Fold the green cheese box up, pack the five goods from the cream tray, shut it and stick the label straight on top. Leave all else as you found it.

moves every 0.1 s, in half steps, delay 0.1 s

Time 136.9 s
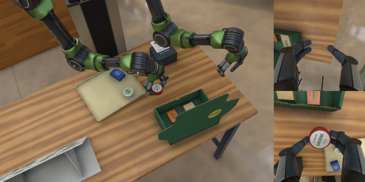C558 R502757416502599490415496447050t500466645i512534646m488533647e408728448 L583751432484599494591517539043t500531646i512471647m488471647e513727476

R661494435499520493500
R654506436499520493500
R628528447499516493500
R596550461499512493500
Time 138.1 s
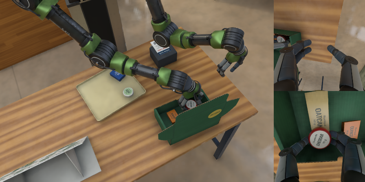C558 R539774401505599489408500460050t500466645i512534646m488533647e441708434 L583751432484598494591517539043t500531646i512471647m488471647e512727476

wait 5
R497496501
hold
hold
hold
R497496503t500509499i500492499m500492499
R497492503t500503500i500497500m500497500
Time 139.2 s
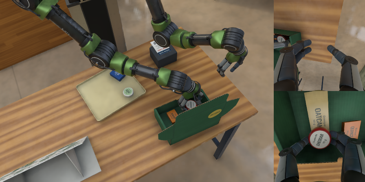C558 R539775401505599489408500460050t500466645i512534646m488533647e441709434 L583751432484598494591517539043t500531646i512471647m488471647e512727476

R497482501t500499500i500501500m500501500
R497468501t500498500i500502500m500502500
R497444501t500497500i500503500m500503500
R491426505t500496500i500504500m500504500
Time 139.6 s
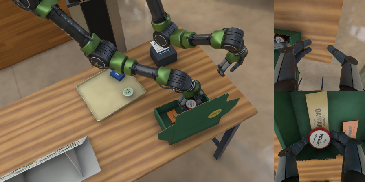C558 R539771401505599489408500460055t500464645i512536647m488535647e440709434 L583751432484598494591517539043t500531646i512471647m488471647e512727476

R472418518500498500500t500494500i500505500m500506500
R445426535500494500500
R409452558498488499500
R379476578498484499500
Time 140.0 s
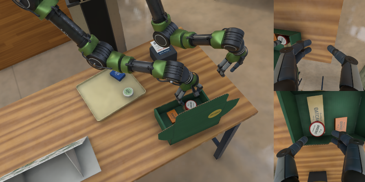C558 R534759404506599489409501459065t500458645i512541647m488541647e437712436 L583751432484598494591517539043t500531646i512471647m488471647e512727476

R357498593497480501500t500499500i500501500
R348506597497480501500
R344512598497480501500
R344514598496480498500
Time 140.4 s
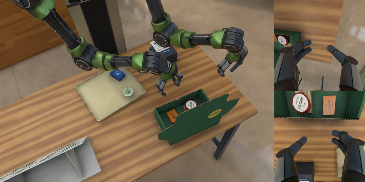C558 R512758419508599487414500449067t500457645i512541647m488541647e417725446 L583751432484598494591517538043t500531646i512471647m488471647e513727476

R344514598496478498500
R343514600496478498500
R344514598498478499500
R343514600498478499500
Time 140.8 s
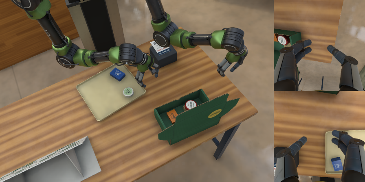C558 R486760434511598486420500439067t500457645i512541647m488541647e391731456 L583751432484598494591517539043t500531646i512471647m488471647e513727476

R344514598496478498500
R344514598497478497500
R348512593497478497500
R355512587497480497500
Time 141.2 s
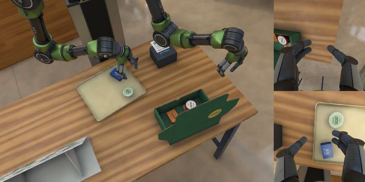C558 R461762450515598485429500430067t500457645i512541647m488541647e362729464 L583751432484598494591517538043t500531646i512471647m488471647e513727476

R382510571498484499500
R412506551498488499500
R450502530
hold
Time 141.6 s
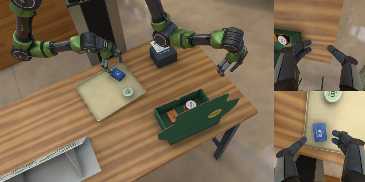C558 R442764461517597485435500424067t500457645i512541647m488541647e337719462 L583751432484599494591517539043t500531646i512471647m488471647e513727476

hold
hold
hold
hold
R499502502
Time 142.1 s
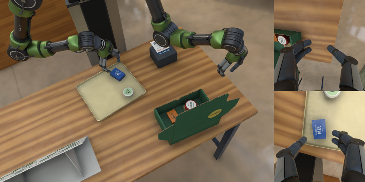C558 R441764462517597486436500423067t500457645i512541647m488541647e334717461 L583751432484598494591517539043t500531646i512471647m488471647e513727476

hold
R501502503
hold
hold
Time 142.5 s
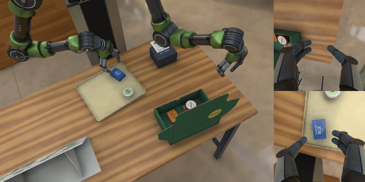C558 R441764462517597486436500423067t500457645i512541647m488541647e334718461 L583751432484598494591517539043t500531646i512471647m488471647e513727476

hold
R499514502
R499530502
R499552502
R499564502
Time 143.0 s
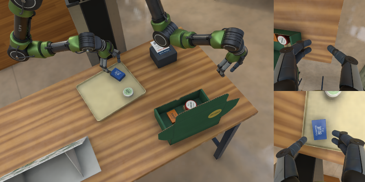C558 R441766463517597486436500423067t500457645i512541647m488541647e334718461 L583751432484598494591517539043t500531646i512471647m488471647e513727476

R497566501
R497560501
R499546502
R499532502
